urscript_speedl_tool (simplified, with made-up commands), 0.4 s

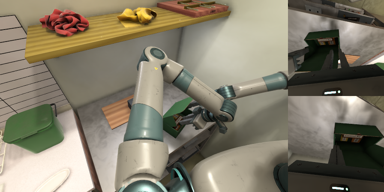R 305 673 589, -45 80 39, -70 -4 -71, 1. L 216 615 425, -36 84 41, -65 9 -76, 23. Base. Camera 809, -1 70 71, 100 1 0

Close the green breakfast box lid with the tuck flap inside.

right: speedl(in_tool([-0.001, 0.001, 0.001, 0.00, 0.00, 0.00]), a=5)
right: rq_move(254)
left: speedl(in_tool([-0.027, -0.085, -0.122, 0.64, 0.69, -0.07]), a=5)
left: rq_move(255)
set_base([0.000, 0.000, 0.000])
